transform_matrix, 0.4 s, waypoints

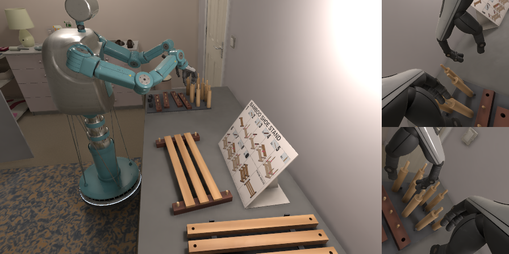R 631 -56 214, 0 0 -100, 92 40 0, 39, tips 15 20 124, 21 74 126, 4 74 125. L 620 77 214, 0 0 -100, -87 49 0, 39, tips 15 -20 124, 21 -74 126, 4 -74 125. Base. Camera 296 -1363 767, 21 80 -55, 97 -25 0
right matrix: -0.401 0.916 -0.001 0.631 0.916 0.401 0.001 -0.056 0.001 -0.001 -1.000 0.214; gripper: 0.039; thumb: 0.015 0.020 0.124; index: 0.021 0.074 0.126; middle: 0.004 0.074 0.125
left matrix: -0.489 -0.872 -0.001 0.620 -0.872 0.489 0.004 0.077 -0.004 0.003 -1.000 0.214; gripper: 0.039; thumb: 0.015 -0.020 0.124; index: 0.021 -0.074 0.126; middle: 0.004 -0.074 0.125
base: 0.000 0.000 0.000

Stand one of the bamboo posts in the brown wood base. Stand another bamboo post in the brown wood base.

right matrix: -0.401 0.916 -0.001 0.631 0.916 0.401 0.000 -0.057 0.001 -0.001 -1.000 0.214
left matrix: -0.489 -0.872 0.000 0.620 -0.872 0.489 0.004 0.077 -0.003 0.002 -1.000 0.214; middle: 0.004 -0.073 0.124
base: 0.065 0.068 -0.047
